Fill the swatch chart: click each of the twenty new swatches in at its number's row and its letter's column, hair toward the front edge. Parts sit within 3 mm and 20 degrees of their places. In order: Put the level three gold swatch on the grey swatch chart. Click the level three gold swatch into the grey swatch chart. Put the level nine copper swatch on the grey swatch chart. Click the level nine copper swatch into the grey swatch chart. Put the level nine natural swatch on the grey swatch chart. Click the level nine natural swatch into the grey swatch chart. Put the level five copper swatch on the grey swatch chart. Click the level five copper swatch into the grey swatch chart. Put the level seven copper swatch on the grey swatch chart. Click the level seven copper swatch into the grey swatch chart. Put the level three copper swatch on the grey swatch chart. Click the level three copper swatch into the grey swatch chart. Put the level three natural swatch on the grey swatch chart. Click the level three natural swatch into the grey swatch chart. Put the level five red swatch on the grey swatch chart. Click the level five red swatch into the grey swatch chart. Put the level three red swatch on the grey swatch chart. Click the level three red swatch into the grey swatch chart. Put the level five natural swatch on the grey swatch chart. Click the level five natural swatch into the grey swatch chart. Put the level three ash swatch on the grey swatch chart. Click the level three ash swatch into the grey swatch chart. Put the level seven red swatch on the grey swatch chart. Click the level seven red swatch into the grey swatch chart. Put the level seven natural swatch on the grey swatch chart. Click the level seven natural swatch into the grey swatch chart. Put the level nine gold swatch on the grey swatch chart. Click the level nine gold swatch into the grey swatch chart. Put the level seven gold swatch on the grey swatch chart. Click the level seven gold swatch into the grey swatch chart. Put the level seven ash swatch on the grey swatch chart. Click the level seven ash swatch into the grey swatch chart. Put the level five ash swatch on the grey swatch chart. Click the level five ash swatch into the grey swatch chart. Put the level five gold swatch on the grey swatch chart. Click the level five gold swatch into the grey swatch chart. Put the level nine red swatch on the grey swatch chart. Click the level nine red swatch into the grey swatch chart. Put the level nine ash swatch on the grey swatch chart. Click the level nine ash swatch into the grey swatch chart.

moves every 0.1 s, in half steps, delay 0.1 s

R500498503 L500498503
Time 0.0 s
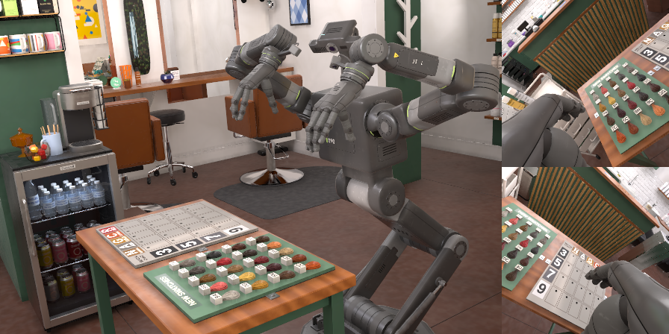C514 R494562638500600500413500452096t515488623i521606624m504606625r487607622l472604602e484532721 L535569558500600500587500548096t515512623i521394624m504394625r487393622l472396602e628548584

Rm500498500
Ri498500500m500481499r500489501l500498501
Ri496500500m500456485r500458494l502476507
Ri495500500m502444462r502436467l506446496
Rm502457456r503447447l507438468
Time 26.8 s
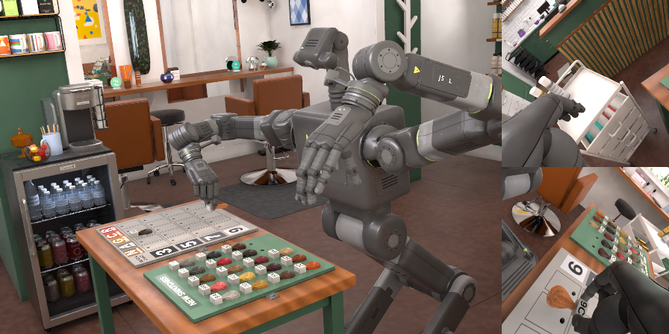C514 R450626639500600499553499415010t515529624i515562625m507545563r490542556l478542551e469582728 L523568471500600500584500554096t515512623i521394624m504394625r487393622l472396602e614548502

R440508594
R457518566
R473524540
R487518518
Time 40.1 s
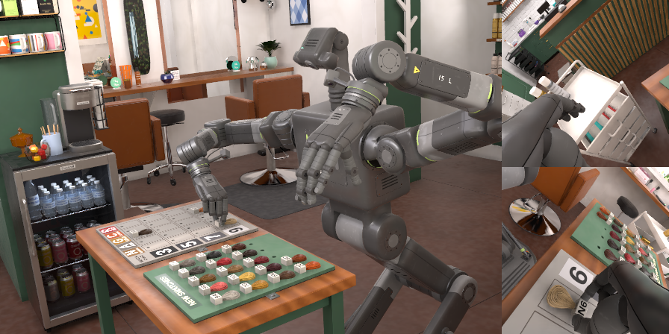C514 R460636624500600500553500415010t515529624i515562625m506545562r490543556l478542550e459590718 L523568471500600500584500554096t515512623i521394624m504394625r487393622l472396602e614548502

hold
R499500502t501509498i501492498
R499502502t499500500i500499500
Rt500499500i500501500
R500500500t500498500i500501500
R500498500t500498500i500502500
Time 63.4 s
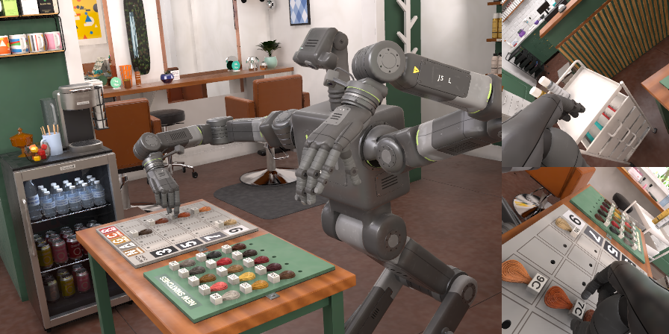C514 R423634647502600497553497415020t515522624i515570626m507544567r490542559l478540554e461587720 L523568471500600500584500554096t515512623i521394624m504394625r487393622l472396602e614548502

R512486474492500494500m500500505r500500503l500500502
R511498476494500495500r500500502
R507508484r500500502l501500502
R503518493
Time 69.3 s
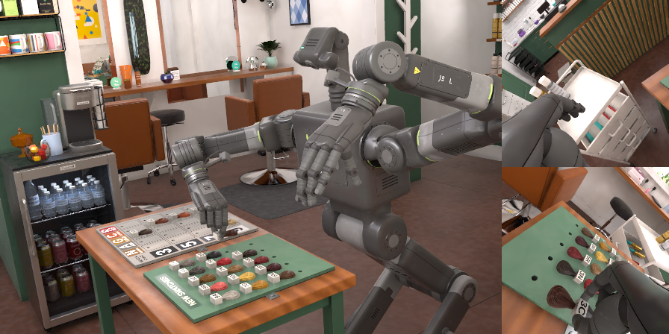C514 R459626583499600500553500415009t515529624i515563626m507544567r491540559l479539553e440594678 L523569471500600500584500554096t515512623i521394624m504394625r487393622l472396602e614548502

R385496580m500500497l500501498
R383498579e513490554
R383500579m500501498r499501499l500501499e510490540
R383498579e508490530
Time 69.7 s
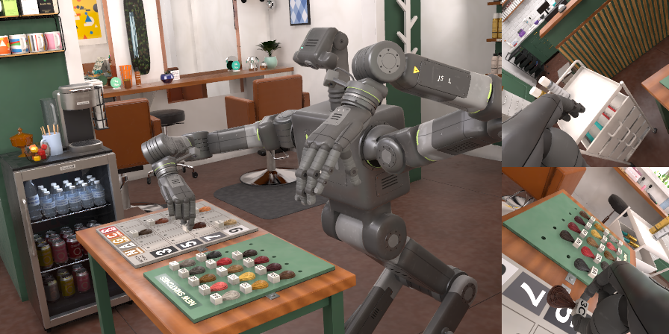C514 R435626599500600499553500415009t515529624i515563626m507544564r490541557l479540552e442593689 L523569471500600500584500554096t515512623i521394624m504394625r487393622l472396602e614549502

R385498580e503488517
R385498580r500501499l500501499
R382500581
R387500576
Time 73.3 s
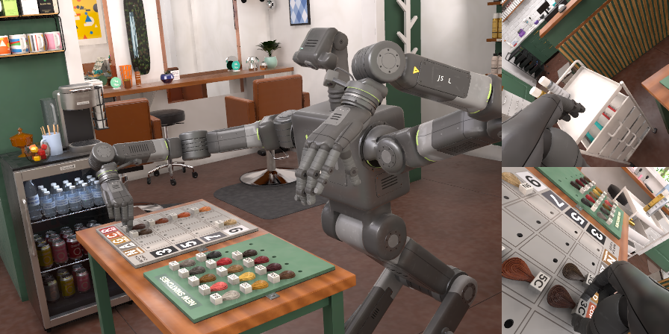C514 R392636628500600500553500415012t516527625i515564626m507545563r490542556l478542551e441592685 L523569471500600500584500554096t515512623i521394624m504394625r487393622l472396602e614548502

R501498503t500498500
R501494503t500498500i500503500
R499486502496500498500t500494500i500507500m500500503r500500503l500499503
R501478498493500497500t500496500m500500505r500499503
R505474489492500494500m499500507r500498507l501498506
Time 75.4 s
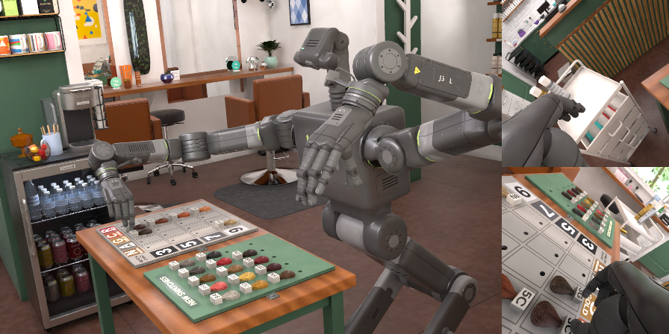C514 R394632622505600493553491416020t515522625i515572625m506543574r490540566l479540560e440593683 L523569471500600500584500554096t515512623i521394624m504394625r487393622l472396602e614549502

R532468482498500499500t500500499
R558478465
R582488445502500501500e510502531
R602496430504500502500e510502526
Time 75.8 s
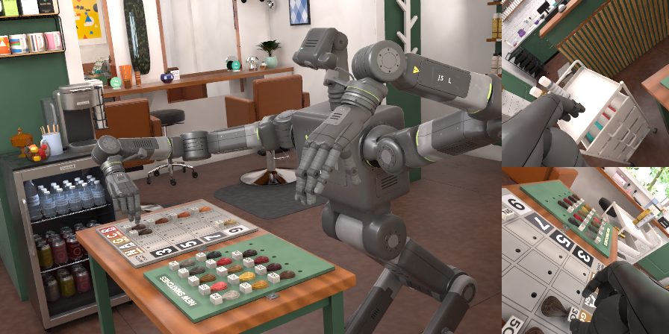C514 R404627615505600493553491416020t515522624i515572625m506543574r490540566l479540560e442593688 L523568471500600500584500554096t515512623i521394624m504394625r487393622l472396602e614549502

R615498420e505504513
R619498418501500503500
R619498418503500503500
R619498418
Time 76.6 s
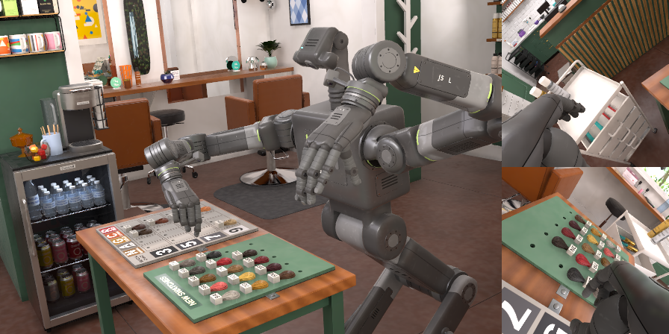C514 R451627583501600498553498416020t515522624i515572625m506543574r490540566l479540560e440594678 L523568471500600500584500554096t515512623i521394624m504394625r487393622l472396602e614548502

R610498422502500501500
R598500434502500501500e492494420
R578504450
R553510465501500503500
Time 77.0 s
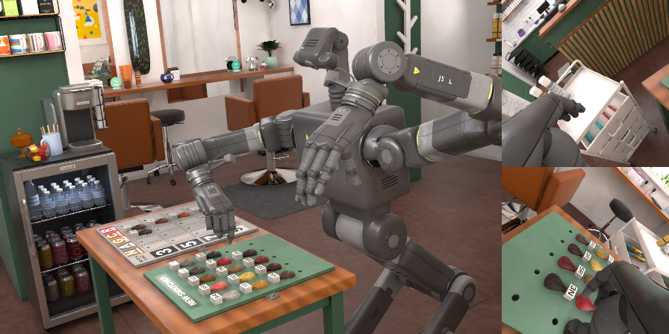C514 R471628568500600500554500416020t515522624i515572625m506543574r490540566l479540560e438594662 L523569471500600500584500554096t515512623i521394624m504394625r487393622l472396602e614549502

R531512481
R514506493
hold
hold
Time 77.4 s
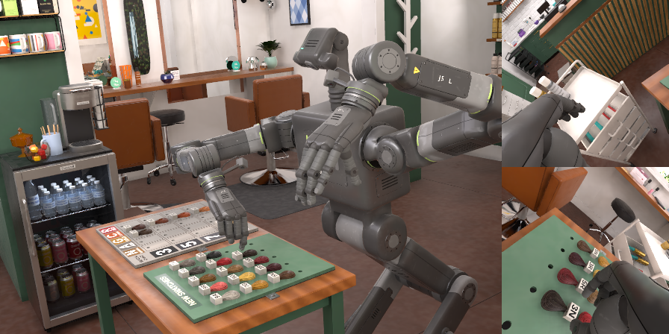C514 R475629566500600500554500416020t515522624i515572625m506543574r490540566l479540560e438594658 L523569471500600500584500554096t515512623i521394624m504394625r487393622l472396602e614548502

hold
hold
hold
R498498505
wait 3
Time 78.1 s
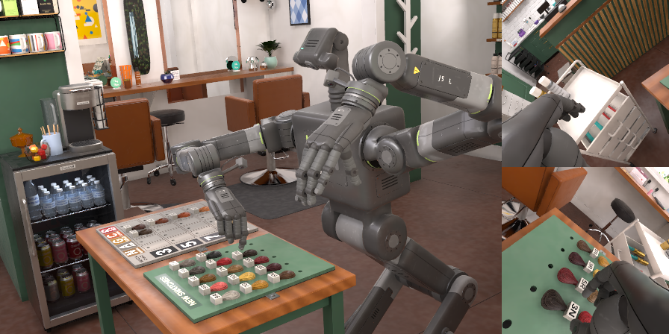C514 R475629566500600500554500416020t515522624i515572625m506543574r490540566l479540560e438594658 L523569471500600500584500554096t515512623i521394624m504394625r487393622l472396602e614548502

R502514501
R502530501t500502500i500499500
R502534501t500504500i500496500
R501528503
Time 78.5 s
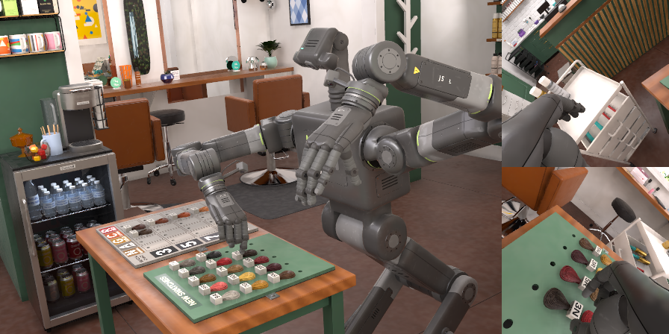C514 R475634566500600500554500416018t516524624i515571625m506543574r490540566l479540560e439597658 L523569471500600500584500554096t515512623i521394624m504394625r487393622l472396602e614548502

R501516503t500504500
R501508503t500504500i500496500
R501502503
Rt499503500i499496500
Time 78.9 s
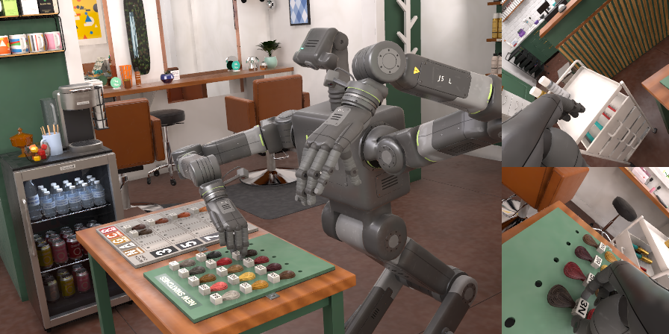C514 R475637566500600500554500416011t516528624i516566625m506543574r490540566l479540560e439598659 L523569471500600500584500554096t515512623i521394624m504394625r487393622l472396602e614548502

R499496502t500504500i500496500
R499494502t500502500i500498500
R499488502t501508498i502492498m500500498r500500498l500500498
R501484503t501514495i502486495m500500497r500500497
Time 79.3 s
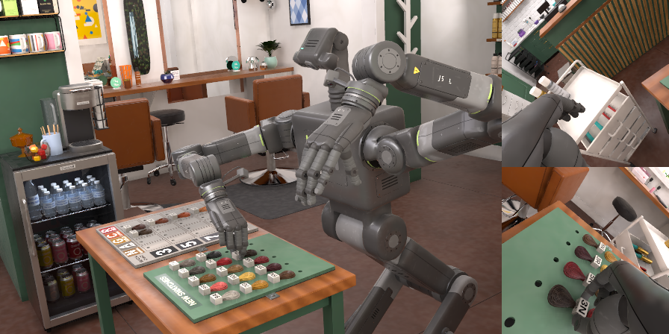C514 R475636566500600500554500416010t515529624i515565626m506543574r490540566l479540559e439598659 L523569471500600500584500554096t515512623i521394624m504394625r487393622l472396602e614548502

R501476503t501516495i502484495m500500497l500500497
R497470503t501517495i502483495m500500497r500500497
R479460512m500500497r500500497l501500498
R457458522m500500497l501501498
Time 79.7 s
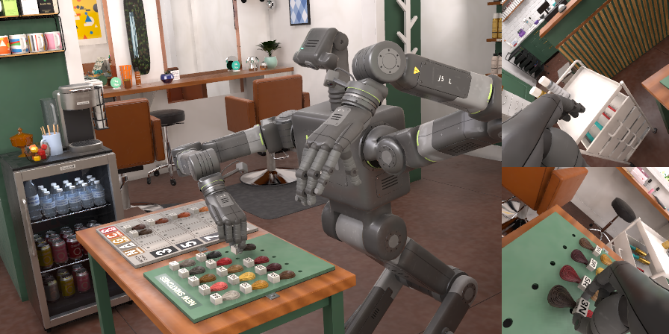C514 R473630566500600500554500416008t515531624i515564625m506544570r490540562l479540556e439595659 L523569471500600500584500554096t515512623i521394624m504394625r487393622l472396602e614548502

R424468536m500500497r500500497l501501498
R400484547e499488556
R388494554m500500497r500500497l500500498e502492558
R386496554e504494550
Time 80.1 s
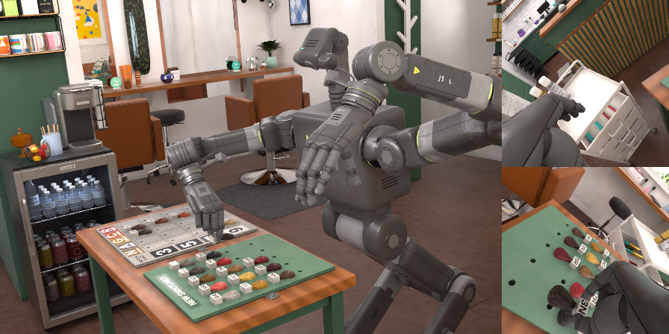C514 R455626574500600500554500416008t515531624i515564625m507544567r490540559l479541554e438593669 L523569471500600500584500554096t515512623i521394624m504394625r487393622l472396602e614548502

R386498554m500500497r500501498l500500498e504498539
R388500553e503498528
R388500553e502496521
R389500551500500500500t502516495m500501499r499501499l500501499e501494512
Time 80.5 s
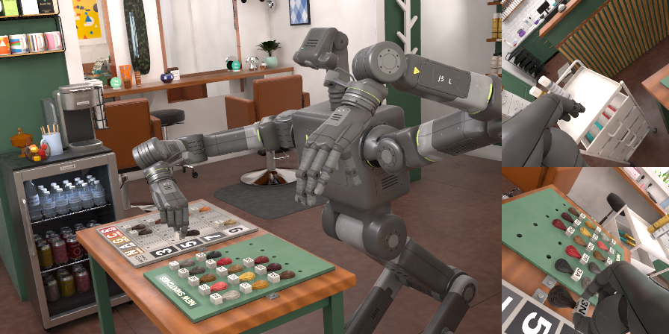C514 R432626585500600500554500416008t515531624i515564625m507544564r491541557l479541552e439592675 L523569471500600500584500554096t515512623i521394624m504394625r487393622l472396602e614549502

R400502547
R416506541
R443516529m500501499r500502499
R468522518
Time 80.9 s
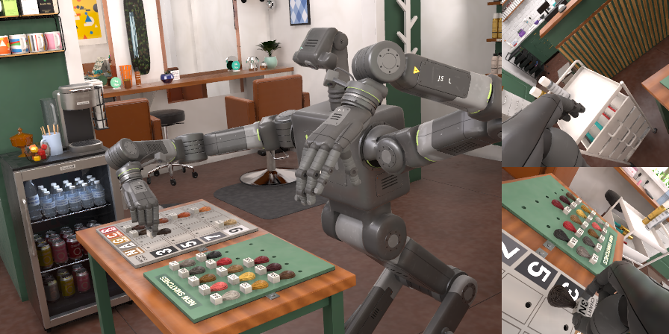C514 R415628592500600500554499416009t515531624i515564625m507545563r490542556l478542551e439592675 L523569471500600500584500554096t515512623i521394624m504394625r487393622l472396602e614548502

R485516509
hold
hold
hold
hold
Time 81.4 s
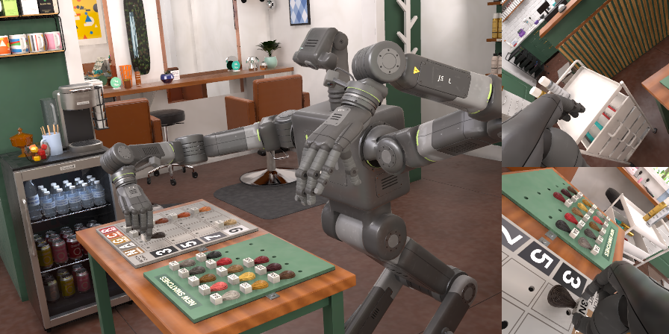C514 R413630593500600500554500416009t515531624i515564625m507545562r490543556l478542551e439593675 L523569471500600500584500554096t515512623i521394624m504394625r487393622l472396602e614548502

hold
R502496501
R504496502
hold
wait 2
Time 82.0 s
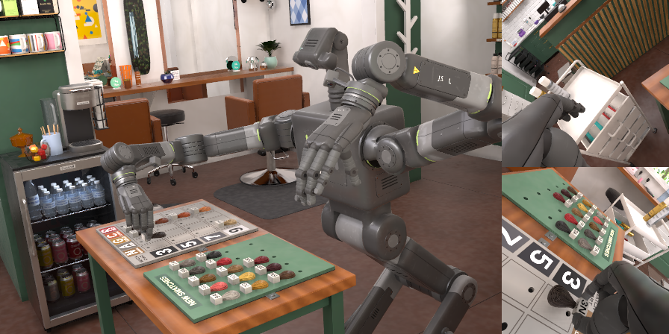C514 R413630593500600500554500416009t515531624i515564625m507545562r490543556l478542551e439593675 L523569471500600500584500554096t515512623i521394624m504394625r487393622l472396602e614548502

R501508507
R501514512
R501518512
R501514507
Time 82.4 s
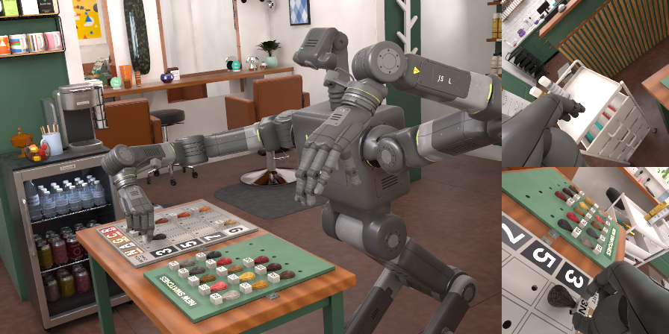C514 R413633594500600500554500416009t515531624i515564625m507545562r490543556l478542551e439594676 L523569471500600500584500554096t515512623i521394624m504394625r487393622l472396602e614548502

R501512503
R501510503
R501510503
R501508503
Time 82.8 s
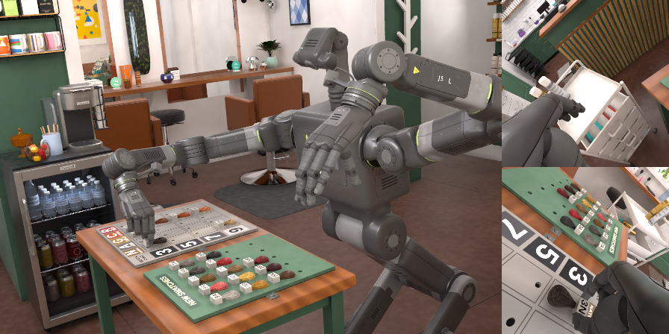C514 R413635595500600500554500416009t515531624i515564625m507545562r490543556l478542551e440595676 L523569471500600500584500554096t515512623i521394624m504394625r487393622l472396602e614548502

R499504502
hold
hold
hold
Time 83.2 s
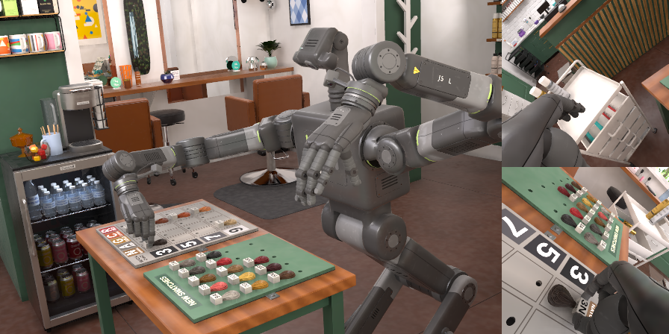C514 R413636595500600500554500416009t516531624i515564625m507545562r490543556l478542551e440596676 L523569471500600500584500554096t515512623i521394624m504394625r487393622l472396602e614548502

R501498503
Rt501512496i502487496
R501500503t500504499i501496499
Rt500499500i500501500
Rt500499500i500501500
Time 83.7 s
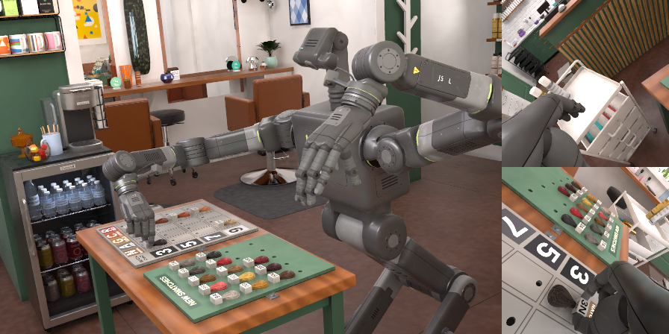C514 R413636595500600500554500416011t515530624i515565626m507545562r490543556l478542551e440596676 L523569471500600500584500554096t515512623i521394624m504394625r487393622l472396602e614548502

Rt500498500i500502500
R501496503t500498500i500502500
R501494503t500494500i500505500m500499502r500499501l500499501
R500486500496500498500i500505500m500499505r500500503l500499504
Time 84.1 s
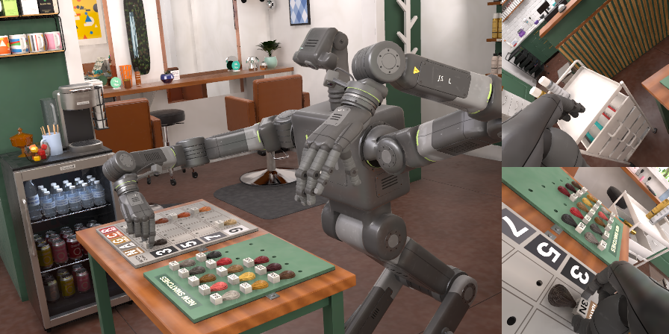C514 R413636595500600500554500416015t515527624i515568626m507545563r490543556l478541551e440596676 L523569471500600500584500554096t515512623i521394624m504394625r487393622l472396602e614548502

R502478496494500495500i500503500m500499506r500499504l500499503
R506474487490502493500t500498500m500500506r500498507l501499506
R512476479490502493500m500500506
R513486475491500496500m500500505r500499504
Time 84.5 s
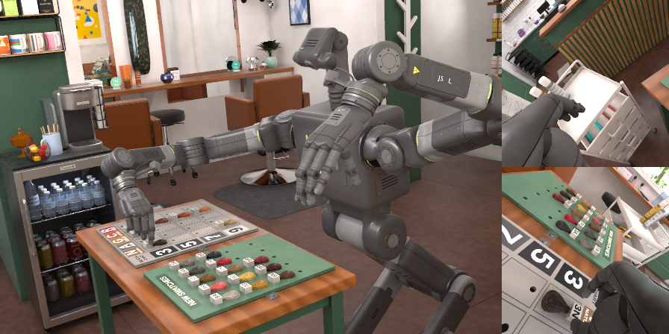C514 R414632592504600494553493415020t515523624i515571626m507544570r490540563l479540557e440596676 L523569471500600500584500554096t515512623i521394624m504394625r487393622l472396602e614548502

R513496477493500497500m499500502r500500502l500500502
R508510486m499500502r500500502e500504496
R504520495l500499501e501504498
R502528501e502508501
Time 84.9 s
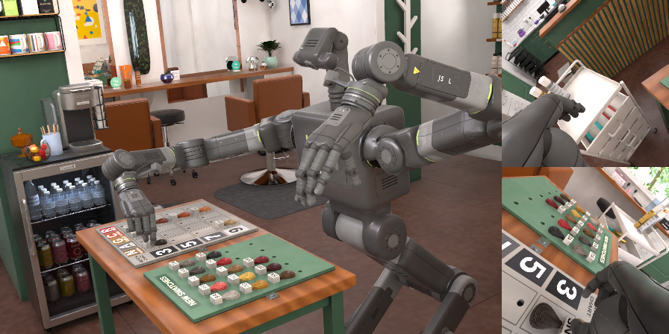C514 R416632588505599491552490415020t516522624i515571626m506544573r490540566l479539559e439596674 L523569471500600500584500554096t515512623i521394624m504394625r487393622l472396602e614548502

R502540501
R501542503
hold
R502540501500498496500t500499502
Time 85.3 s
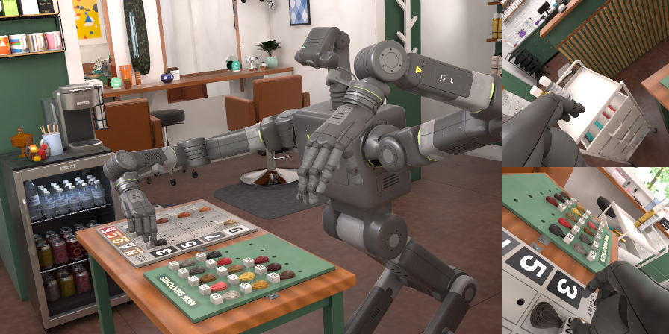C514 R416633589504600491552491415019t515523623i515571626m506544574r490540566l479539560e440596674 L524568471500600500584500554096t515512623i521394624m504394625r487393622l472396602e614548502

Rt500498502
hold
R500524500
R499498502t500498502
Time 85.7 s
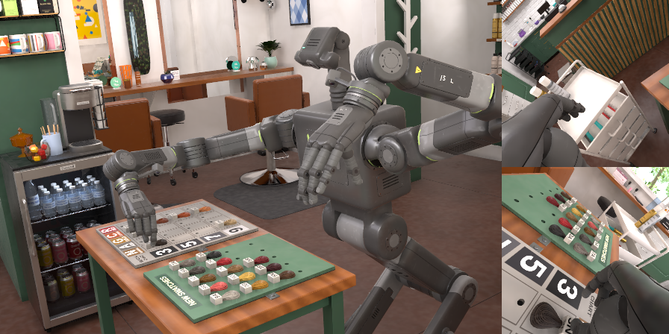C514 R416633588504600492553491415020t515523624i515571626m506544574r490540566l479539560e439596674 L523569471500600500584500554096t515512623i521394624m504394625r487393622l472396602e614548502

R503478499
R510468498496500498500
R529466489t500500499
R554478478501500503500t500501499
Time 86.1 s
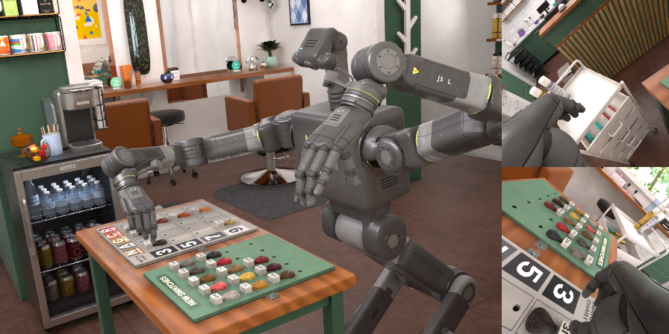C514 R418629587505600492553490416022t515521625i515571626m506544574r490540566l479539560e439595674 L522569471500600500584500554096t515512623i521394624m504394625r487393622l472396602e614548502

R579488461e499494497
R599496451504500502500
R611498445504500502500
R613498444504500502500
